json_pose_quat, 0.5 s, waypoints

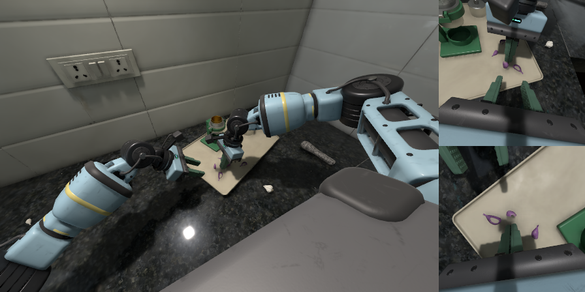R 498 -223 24, 1 25 -97, 100 -3 1, 1. L 490 -119 77, -7 -73 -68, -100 10 -1, 40. Base. Head -27 45. Camera 167 -37 514, 63 -32 -71, -46 -89 0
{"right": {"position": [0.498, -0.223, 0.024], "rotation": [0.085, -0.711, -0.692, -0.093], "gripper": 0.001}, "left": {"position": [0.490, -0.119, 0.077], "rotation": [0.292, 0.616, -0.680, 0.270], "gripper": 0.040}, "base": [0.000, 0.000, 0.000], "head": [-0.473, 0.785]}

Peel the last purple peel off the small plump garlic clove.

{"right": {"position": [0.486, -0.223, 0.026], "gripper": 0.005}}
